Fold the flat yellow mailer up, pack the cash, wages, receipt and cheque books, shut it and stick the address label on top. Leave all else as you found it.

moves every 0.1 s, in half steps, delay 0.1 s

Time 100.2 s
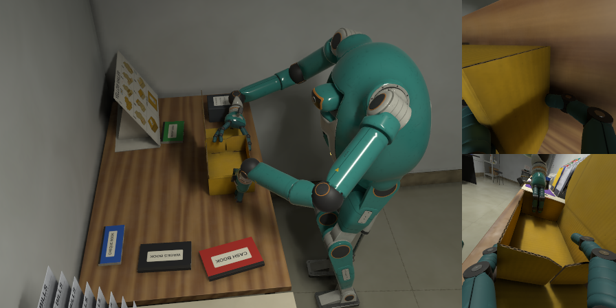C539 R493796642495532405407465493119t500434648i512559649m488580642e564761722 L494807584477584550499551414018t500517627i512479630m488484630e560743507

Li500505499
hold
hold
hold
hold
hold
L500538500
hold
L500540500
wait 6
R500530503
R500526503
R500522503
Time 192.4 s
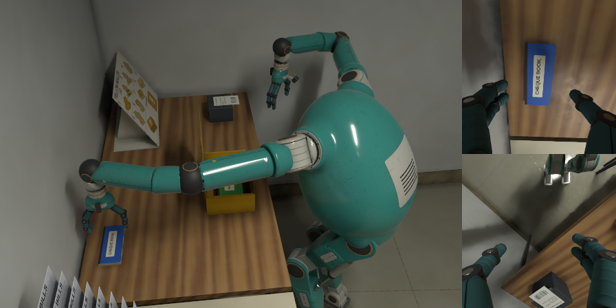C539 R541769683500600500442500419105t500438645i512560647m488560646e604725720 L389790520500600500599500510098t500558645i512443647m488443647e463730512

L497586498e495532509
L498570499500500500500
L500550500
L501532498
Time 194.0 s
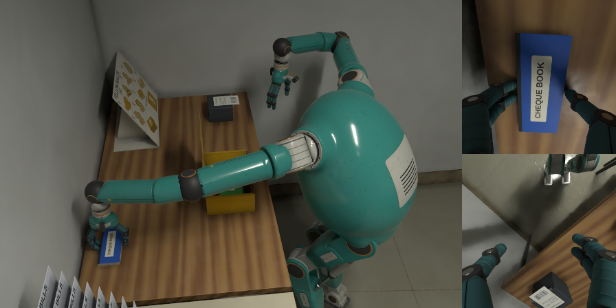C539 R541769683500600500442500419105t500438645i512560647m488560646e604725720 L388806519498600500600502510079t500553645i512457646m488457646e462737514

Lt500467496i500521498m500521498
Lt500457491i500529495m500529495
Li500527495m500526495
Li500529494m500528494
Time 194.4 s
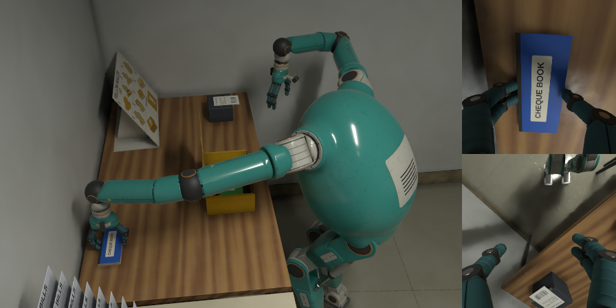C539 R542769683500600500442500419105t500438645i512560647m488560646e604725720 L388806519499600500600502510065t500544645i512461646m488461646e462737514

Lt500469493i500525495m500525495
Lt500472494i500523496m500522496
Lt500474495i500521497m500521497
Lt500476496i500520497m500520497
Lt500477496i500519497
Li500520497m500519497
Lt500477497
Li500519498
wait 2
L503492500
L506472502
L520444510
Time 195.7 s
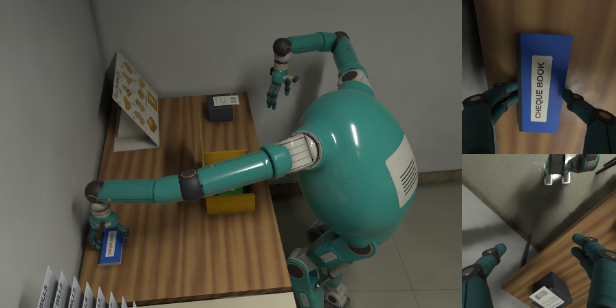C539 R541769683500600500442500419105t500438645i512560647m488560646e604725720 L388806519499600500600501509066t500544645i512461646m488461646e462737514

L537432524t500475496i500520496
L560452541
L576480558
L584494567
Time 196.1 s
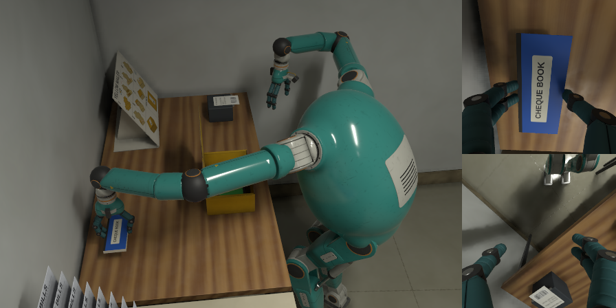C539 R541769683500600500442500419105t500438645i512560647m488560646e604725720 L398794526499600499600501509066t500545645i512461646m488461646e469726500

L586494571
L574496562
L551498542
L527500524
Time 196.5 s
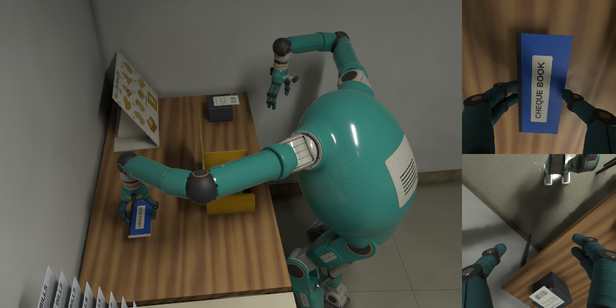C539 R541769683500600500442500419105t500438645i512560647m488560646e604725720 L413793539499600499600501509066t500545645i512461646m488461646e472722496

L510500510
hold
hold
hold
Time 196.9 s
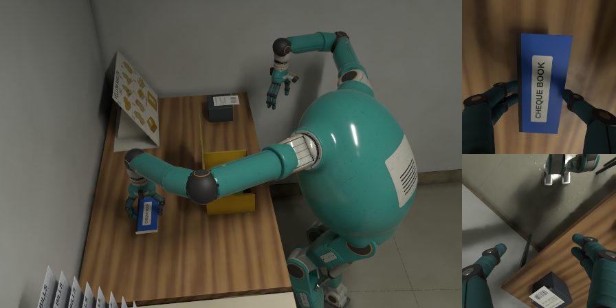C539 R541769683500600500442500419105t500438645i512560647m488560646e604725720 L416793542500600500600500509066t500545645i512461646m488461646e473721495

R500494500 L500492500
R500480500502500501500e498494499 L499476502e501486498
R500460500e501482496 L499458502500500503500e504478498
R500446500500500503500e503468492 L499444502e506474495
R502440501e502462491 L498440499502500501500e505476496
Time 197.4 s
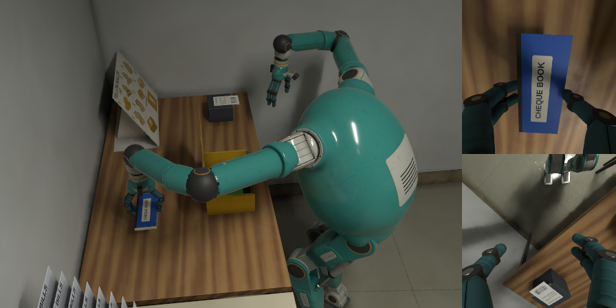C539 R541762683499600501442500419105t500438645i512560647m488560646e604720719 L416786543498600500600501509066t500545645i512461646m488461646e473717495

R501452498e502466491 L500450500502500501500e506480499
R501458498502500501500e504462488 L500456500e504478501
R500458500e507460488 L500456500e505478504
R500462500e507464485 L500462500e506484505
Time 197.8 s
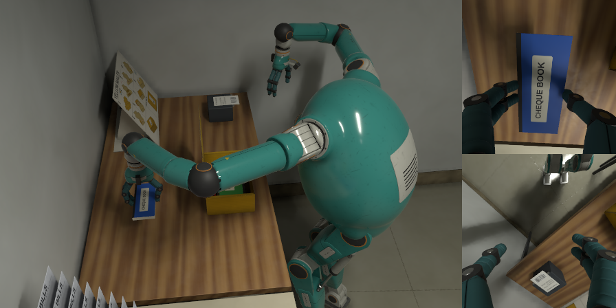C539 R541752683498600501442500419105t500438645i512560647m488560646e605714717 L416776543498600501600502510066t500545645i512461646m488461646e474713494

R500464500e508464483 L500462500e507488508
R500468500e509466482 L500466500e509492512
R500484500500500497500e509478479 L503484500498500499500e509502517
R500498500498500496500e505492481 L501502498497500498500e509512522
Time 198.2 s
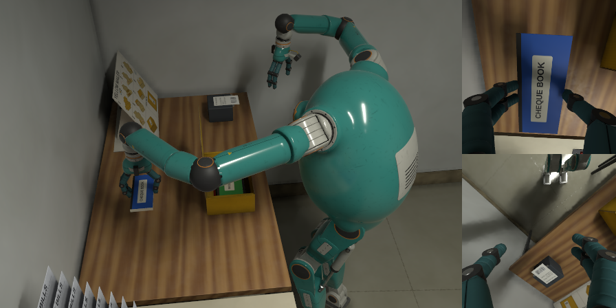C539 R541743683498600501442500419105t500438645i512560647m488560646e607705713 L416767542498600501600502510066t500545645i512461646m488461646e477711497

R499508502498500496500 L501512498497500498500e503516515
hold
hold
hold
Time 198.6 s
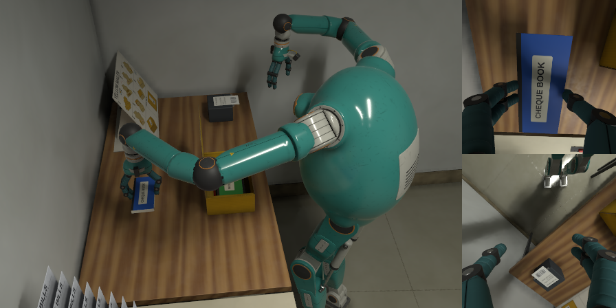C539 R541745683501600500442501419105t500438645i512560647m488560646e607706711 L417770542500600499600500510066t500545645i512461646m488461646e477713499

R501496498
B499499504
B498497513
B496493525
